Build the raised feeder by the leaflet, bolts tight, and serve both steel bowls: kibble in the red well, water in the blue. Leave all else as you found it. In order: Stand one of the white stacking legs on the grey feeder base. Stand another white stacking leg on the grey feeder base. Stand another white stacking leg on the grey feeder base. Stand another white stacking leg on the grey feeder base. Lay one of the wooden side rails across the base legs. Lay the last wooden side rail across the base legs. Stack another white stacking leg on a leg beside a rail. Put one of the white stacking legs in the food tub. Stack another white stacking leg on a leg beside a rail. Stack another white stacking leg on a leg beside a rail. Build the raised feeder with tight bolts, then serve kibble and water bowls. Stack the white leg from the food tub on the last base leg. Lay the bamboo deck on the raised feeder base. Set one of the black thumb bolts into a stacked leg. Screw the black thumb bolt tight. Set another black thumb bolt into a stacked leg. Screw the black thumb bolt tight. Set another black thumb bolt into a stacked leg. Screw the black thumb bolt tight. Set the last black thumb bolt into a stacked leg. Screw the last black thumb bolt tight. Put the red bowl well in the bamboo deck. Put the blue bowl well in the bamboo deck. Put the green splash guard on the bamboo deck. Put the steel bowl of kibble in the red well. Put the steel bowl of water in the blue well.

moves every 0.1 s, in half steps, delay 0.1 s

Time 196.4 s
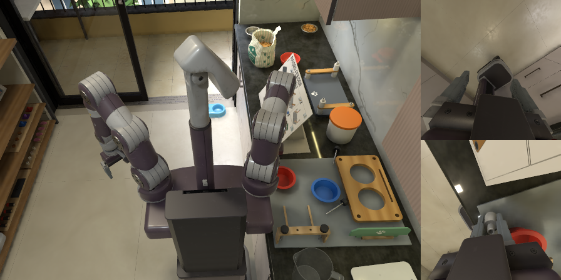C550 R555809472499600500599500486027e552682461 L394787455500600500575500567094e409663441

hold
hold
R501476498
R502452496
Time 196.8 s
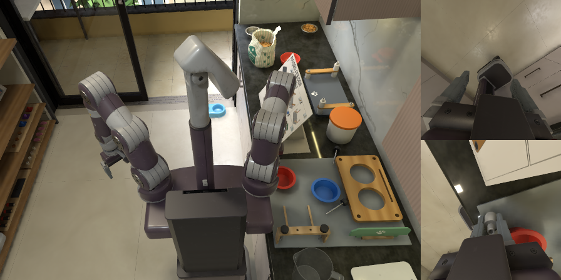C550 R555808472499600500599501486027e552682461 L394787455500600500575500567094e409663441

R510428489
R518418480500502500500
R521430475
R519452478497504501500
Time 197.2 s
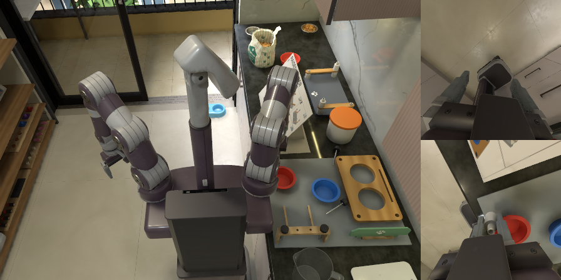C550 R557793470500600501599501485027e551670452 L394787455500600500575500567094e409663441

R512474488
hold
hold
hold
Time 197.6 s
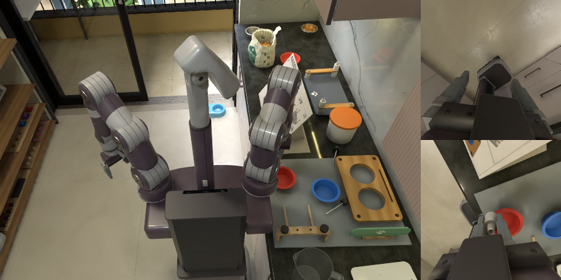C550 R559789468499600500599501484027e550665446 L394787455500600500575500567094e409663441

hold
B504500500
B511500500
B520500500
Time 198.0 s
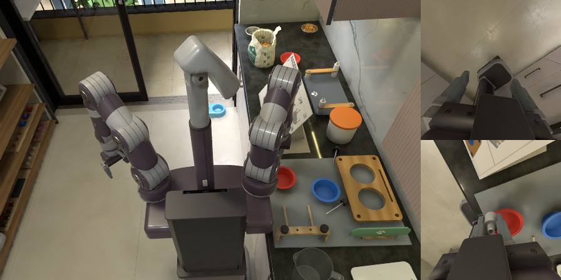C550 R559788468499600500599501484027e550665447 L394787456500600500575500567094e409663441

B528500500
B536500500
B544500500
B550500500
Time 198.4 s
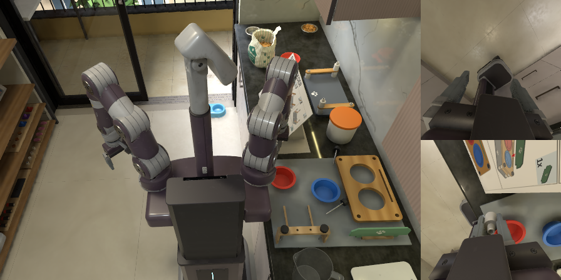C550 R559789481499600500599501484027e550665458 L393787469500600500575500567094e409663453

B555500500
B561500500
B566500500
B568500500
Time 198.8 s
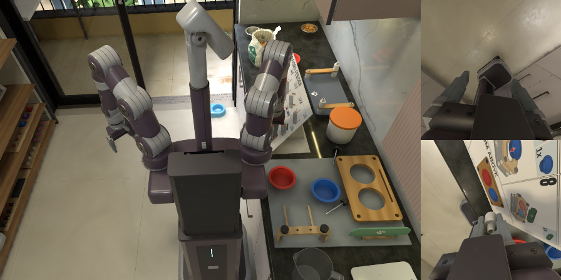C550 R558788505499600500599501484027e549665481 L392787493500600500575500567094e408663476

B570500500
B572500501
B573500501
B572500500
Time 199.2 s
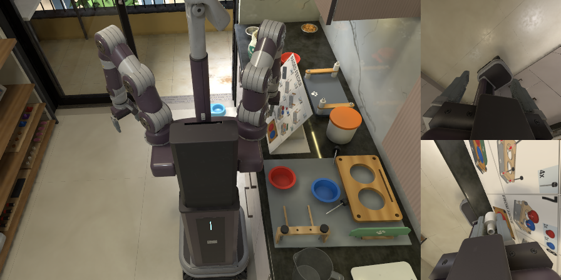C550 R557789536499600500599501484027e548665511 L391787523500600500574500567094e407663505

B570500500
B567500500
B564500500
B560500500
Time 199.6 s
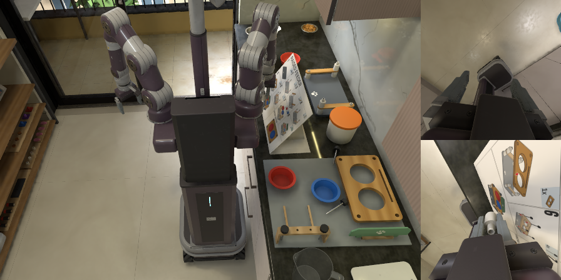C550 R556789565499600500599501484027e547665540 L390787553500600500574500567094e406663535

B554500500
B547500500
B541500500
R501498494 B534500500
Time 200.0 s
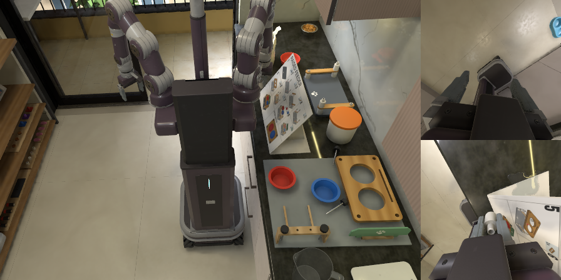C550 R555789588499600499599501484027e546665564 L390787575500600500574500567094e405663558

B526500500
B517500500
B509500500
hold
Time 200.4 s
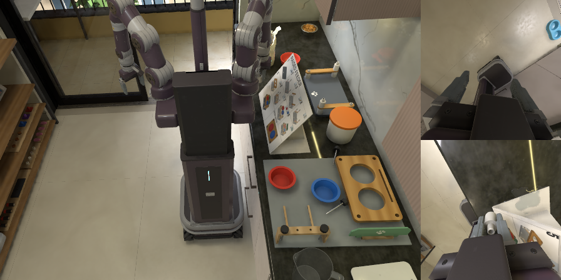C550 R555789597499600499599501484027e546665575 L389787585500600500574500567094e405663569

hold
hold
hold
R503498504
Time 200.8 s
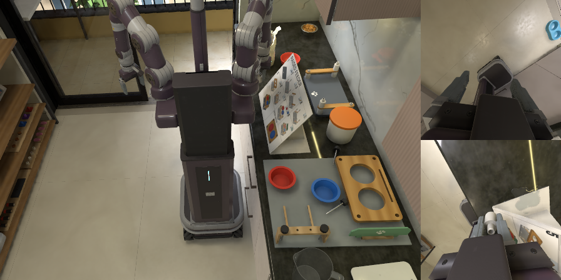C550 R555789597499600500599501484027e546665576 L389787584500600500574500567094e405663570

R512494517500498500500
R526490534
R543484558500494500500
R555478580501492498500
